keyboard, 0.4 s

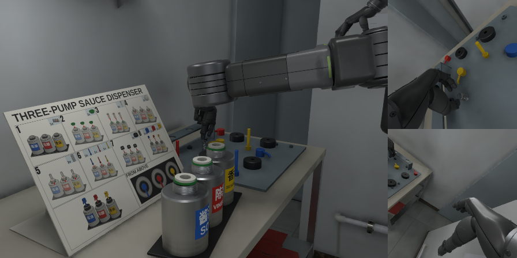R 623 52 1446, 0 100 0, -83 0 56, 96, tips 15 -12 123, 21 106 124, 4 106 125, -13 107 122, -28 104 102. L 39 346 1169, -16 99 5, -31 0 -95, 27, tips 15 -26 124, 24 -68 126, 6 -68 126, -10 -40 66, -21 -39 60. Base. Camera 421, 0 27 96, 100 0 0

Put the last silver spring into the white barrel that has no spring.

R> s1 L> f1 x1
